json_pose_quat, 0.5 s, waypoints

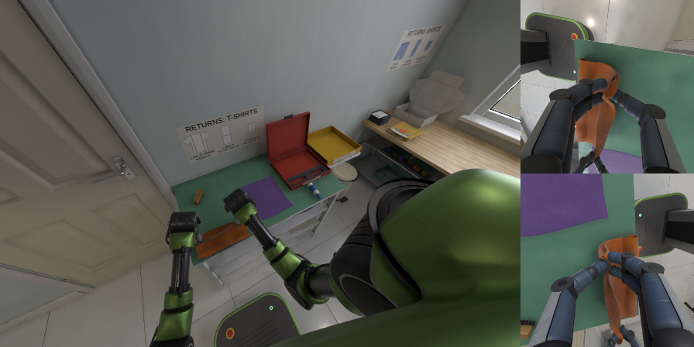R 488 -110 844, -14 0 -99, -99 6 14, 0, tips 0 -7 143, 12 9 146, -12 8 146. L 486 87 844, -14 0 -99, 99 8 -14, 0, tips 0 8 143, 12 -9 145, -12 -9 145. Base. Camera 104 -34 1615, 60 -29 -75, -43 -90 0
{"right": {"position": [0.488, -0.110, 0.844], "rotation": [0.051, 0.685, -0.725, -0.047], "gripper": 0.000, "thumb": [0.000, -0.007, 0.143], "index": [0.012, 0.009, 0.146], "middle": [-0.012, 0.008, 0.146]}, "left": {"position": [0.486, 0.087, 0.844], "rotation": [0.051, -0.677, -0.733, 0.048], "gripper": 0.000, "thumb": [0.000, 0.008, 0.143], "index": [0.012, -0.009, 0.145], "middle": [-0.012, -0.009, 0.145]}, "base": [0.000, 0.000, 0.000]}

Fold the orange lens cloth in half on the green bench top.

{"right": {"position": [0.596, -0.109, 0.810], "rotation": [0.104, 0.680, -0.720, -0.094], "thumb": [0.000, -0.002, 0.141], "index": [0.012, 0.003, 0.143], "middle": [-0.012, 0.003, 0.143]}, "left": {"position": [0.594, 0.088, 0.810], "rotation": [0.103, -0.672, -0.727, 0.096], "thumb": [0.000, 0.003, 0.141], "index": [0.012, -0.004, 0.143], "middle": [-0.012, -0.005, 0.144]}}
